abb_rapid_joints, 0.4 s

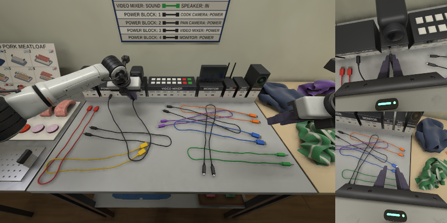R joints 24 72 -9 129 -113 90 40, 451 -360 169, 50 0 -87, -1 -100 0, 30. L joints 77 29 -79 72 -123 69 47, 690 191 72, 50 1 -87, 2 -100 0, 11. Torso joints 393. Base. Head 1 45. Camera 152 2 505, 71 1 -71, 2 -100 0
T_ROB_R: MoveAbsJ [24.5,72.3,-8.8,129.1,-112.9,90.5,39.9], vmax, fine, tool0;
T_ROB_R: g_MoveTo 30.2;
T_ROB_L: MoveAbsJ [77.0,28.8,-79.3,71.6,-123.3,69.1,46.5], vmax, fine, tool0;
T_ROB_L: g_MoveTo 10.8;
Set_torso [393.5];
Set_base [0.0,0.0,0.0];
Set_head [1.2,44.9];

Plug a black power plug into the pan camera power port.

T_ROB_R: MoveAbsJ [25.1,71.9,-9.4,128.8,-113.1,90.8,39.7], vmax, fine, tool0;
T_ROB_L: MoveAbsJ [77.4,25.9,-79.2,65.6,-122.9,67.5,43.8], vmax, fine, tool0;
T_ROB_L: g_MoveTo 0.0;
